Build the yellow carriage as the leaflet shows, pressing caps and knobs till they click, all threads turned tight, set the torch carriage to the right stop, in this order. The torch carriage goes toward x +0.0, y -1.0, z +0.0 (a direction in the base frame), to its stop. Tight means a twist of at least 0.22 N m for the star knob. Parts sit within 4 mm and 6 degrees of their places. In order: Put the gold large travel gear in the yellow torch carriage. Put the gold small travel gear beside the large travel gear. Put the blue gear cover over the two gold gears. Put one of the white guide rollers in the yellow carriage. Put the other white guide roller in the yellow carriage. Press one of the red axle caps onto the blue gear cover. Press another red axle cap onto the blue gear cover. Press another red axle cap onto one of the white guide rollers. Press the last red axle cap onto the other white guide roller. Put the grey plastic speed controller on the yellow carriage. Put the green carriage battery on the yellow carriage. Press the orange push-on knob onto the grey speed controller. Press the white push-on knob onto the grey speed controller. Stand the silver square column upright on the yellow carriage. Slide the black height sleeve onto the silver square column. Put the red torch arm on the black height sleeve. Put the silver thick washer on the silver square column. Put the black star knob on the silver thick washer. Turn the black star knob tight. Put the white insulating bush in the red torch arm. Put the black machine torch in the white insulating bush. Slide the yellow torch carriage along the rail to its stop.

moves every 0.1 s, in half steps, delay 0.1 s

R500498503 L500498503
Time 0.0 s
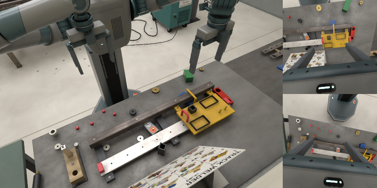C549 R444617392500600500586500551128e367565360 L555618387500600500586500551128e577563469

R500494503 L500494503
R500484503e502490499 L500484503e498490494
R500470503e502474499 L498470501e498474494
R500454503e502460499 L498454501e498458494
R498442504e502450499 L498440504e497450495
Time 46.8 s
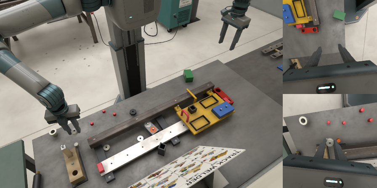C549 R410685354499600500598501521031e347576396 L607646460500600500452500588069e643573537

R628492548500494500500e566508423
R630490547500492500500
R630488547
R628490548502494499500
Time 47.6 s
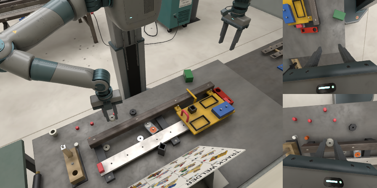C549 R454682370499600500596501528031e374580371 L607646460500600500452500588069e643573537

R630492547500494500500
R630490547500492500500
R630492547
R627492547500494497500
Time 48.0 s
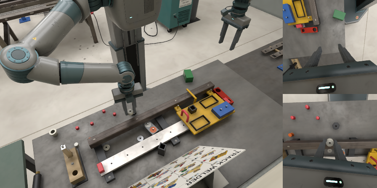C549 R479681379499600500595501532031e403584358 L607646460500600500452500588069e643573537

R627490547500494497500e645512472
R627490547499492498500
R629490546500492500500
R629492546
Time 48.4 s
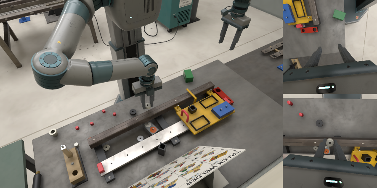C549 R501680386499600500593501536031e428586354 L607646460500600500452500588069e643573537

R627492547502494499500
R627492547500494497500
R627490547500492497500
R627490547499494498500e635502527
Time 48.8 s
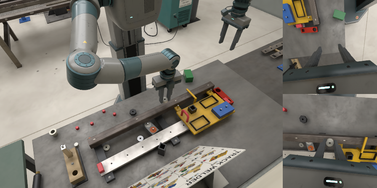C549 R524679394499600501592501539031e452589355 L608646460500600500452500588069e643573537

R627490547499494498500
R627492547499494498500
R626492545499492498500
R626490545
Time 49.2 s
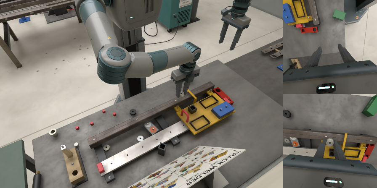C549 R546677402498600500590501543031e474589362 L608646460500600500452500588069e643573537

R627490547500494497500
R627490547500494497500
R627492547500492497500
R624494546
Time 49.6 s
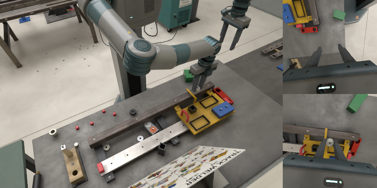C549 R568676410498600501589501546031e494590373 L608646460500600500452500588069e643573537

R612512540499494498500
R593532534498494497500
R562546522
R531548512
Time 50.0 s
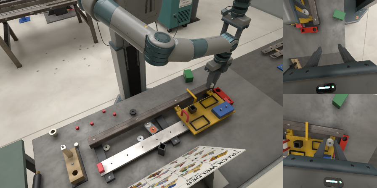C549 R585680416498600501587501549031e508593386 L608646460500600500452500588069e643573536

R508534501
R500518500
hold
hold
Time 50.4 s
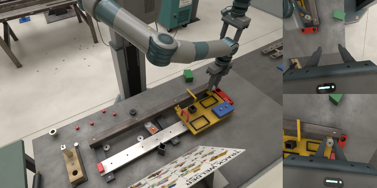C549 R587685417500600500587500549031e509596388 L607646460500600500452500588069e643573536

hold
hold
hold
R494496499
R493496497
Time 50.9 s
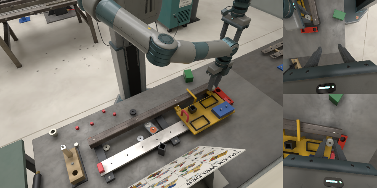C549 R587685417500600500587500549031e509596388 L608646460500600500452500588069e643573537

hold
R496498501
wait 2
R496500501
R494502502501498502500
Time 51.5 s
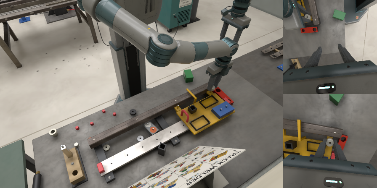C549 R586685416500600500587500549031e509596388 L608646460500600500452500588069e643573537

hold
R496504501
R496506501
R496510501
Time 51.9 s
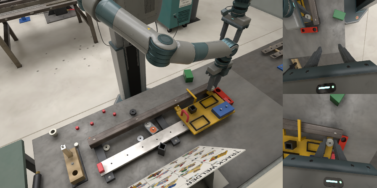C549 R586686417499600501587501550031e509597388 L608646460500600500452500588069e643573537

R497520500
R497530502
R497530502
R497522502
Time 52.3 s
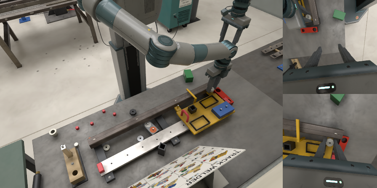C549 R586690416499600501587501550031e509599389 L608646460500600500452500588069e643573537

R497514502
R497510502
hold
hold
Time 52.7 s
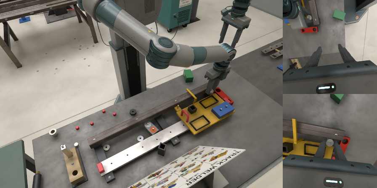C549 R586692416499600501587501550031e509601390 L608646460500600500452500588069e643573537

R497502502500500500511
hold
hold
R497498500
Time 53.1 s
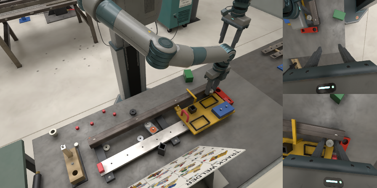C549 R586693417499600501587501550042e509601390 L608646460500600500452500588069e643573537

R497494500
R497480500502502499500
R494458499503506500500
R478434496510520503500
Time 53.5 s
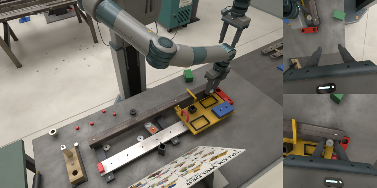C549 R586691417499600501587500549042e509600389 L608646460500600500452500588069e643573537

R454420491516536506500
R413436481526552509500
R375460469530564508500
R350482462535570507500
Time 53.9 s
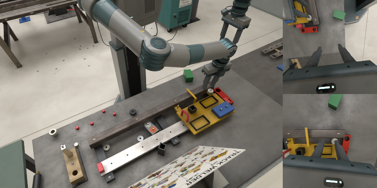C549 R577680414497599511596499529042e502596381 L608646460500600500452500588069e643573536

R340492459538572505500
R342496458537572500500
R343496460538572498500
R345496459537572493500
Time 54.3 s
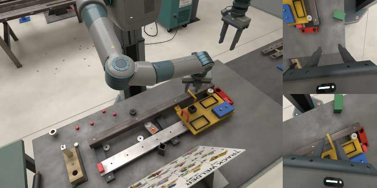C549 R548679406507594533598499482042e462602361 L607646460500600500452500588069e643573537

R345496456536574489500
R347496452536574484500e240524504
R349496451533572481500e238512530
R352494448531572478500e243498553
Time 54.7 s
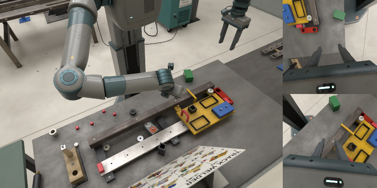C549 R523678397532584543581499442042e418606359 L607646460500600500452500588069e643573537

R351494447527572476500
R353494443522572472500
R355492442520572469500
R363492443515566470500
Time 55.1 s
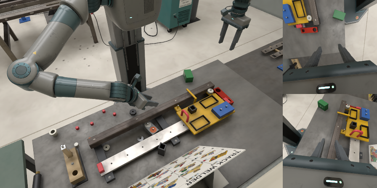C549 R501678389558573537554500416042e385605369 L607646460500600500452500588069e643573537

R373492446512562472500
R392494452507552475500
R418498461504540482500
R440498471502530486500
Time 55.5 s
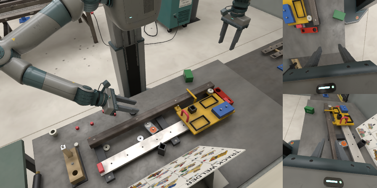C549 R478676379580559515519500402042e354594390 L607646460500600500452500588069e643573537

R455498478502524489500
R457498481500520490500
R457496481500520490500
R456496483500520490500
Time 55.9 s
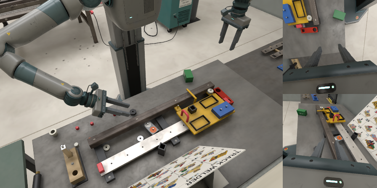C549 R471676375584553505506500400042e349591396 L607646460500600500452500588069e643573537

R458496483500520490500
R462498485499518491500
R465498486499516491500e486488518
R468498486499514491500
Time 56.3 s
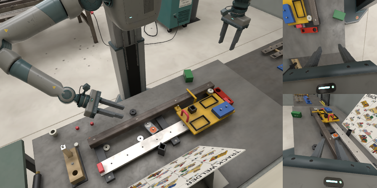C549 R465676373587549497496500400042e346589400 L607646460500600500452500588069e643573537

R468496486499514491500
R469496488500514493500
R469496488498516494500
R470496489498514494500
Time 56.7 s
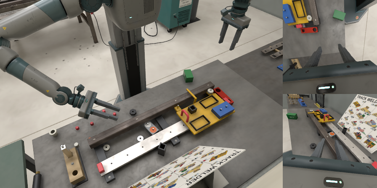C549 R459676370589545488487500401042e343586403 L607646460500600500452500588069e643573537

R469496488498514494500
R469496488497514492500e494494509
R471498487497516492500e490502517
R472498488499514491500e485512528
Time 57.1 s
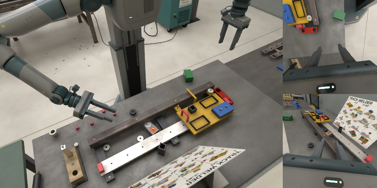C549 R454675368589542481480500402042e343584404 L607646460500600500452500588069e643573537

R472498488498514494500e481518538
R469496488498514494500e480518541
R467496489498514494500e480516541
R467496489498514494500e482516540
